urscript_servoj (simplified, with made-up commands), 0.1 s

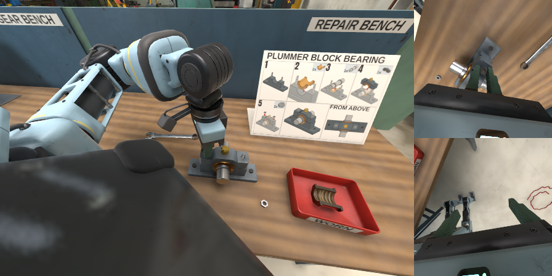R joints 45 115 18 124 129 -101 39, 310 -381 255, 0 0 -100, 0 -100 0, 110. L joints 125 59 -77 138 104 -99 -127, 347 231 106, 0 0 -100, 45 89 0, 16. Torso joints 363. Base. Head 46 47. Camera 185 58 404, 47 50 -73, 72 -69 0
right: servoj([0.7772, 2.0111, 0.3155, 2.1622, 2.2600, -1.7620, 0.6752])
right: rq_move(0)
left: servoj([2.1824, 1.0330, -1.3474, 2.4070, 1.8193, -1.7353, -2.2099])
left: rq_move(217)
set_torso([0.363])
set_base([0.000, 0.000, 0.0000])
set_head([0.8082, 0.8154])

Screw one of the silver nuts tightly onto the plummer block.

right: servoj([0.7791, 2.0099, 0.3149, 2.1619, 2.2601, -1.7636, 0.6750])
left: servoj([2.1600, 1.0285, -1.3208, 2.4086, 1.8175, -1.7473, -2.6657])
left: rq_move(231)
set_base([0.000, 0.000, -0.0003])
